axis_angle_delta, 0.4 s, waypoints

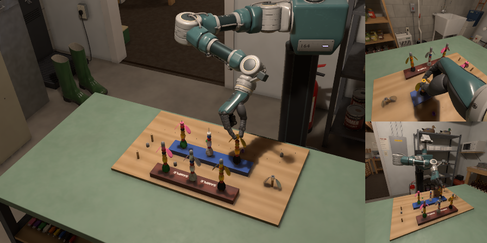R 598 -271 156, 49 22 -84, 45 -89 3, 1, tips 16 35 124, 17 56 125, 6 45 63, -10 43 56, -22 42 51. Base. Camera 1659 -247 1054, -77 -14 -62, -13 99 -6

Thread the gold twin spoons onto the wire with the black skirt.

position: 0.0 0.1 -0.4; rotation: -0.09 0.82 0.56 0.1; gripper: 0.0; thumb: 0.1 0.7 -0.2; index: 0.1 -0.8 -0.3; middle: 0.0 -0.1 0.0; ring: 0.0 -0.1 0.0; little: 0.1 -0.1 0.1
base: 0.0 0.0 0.0
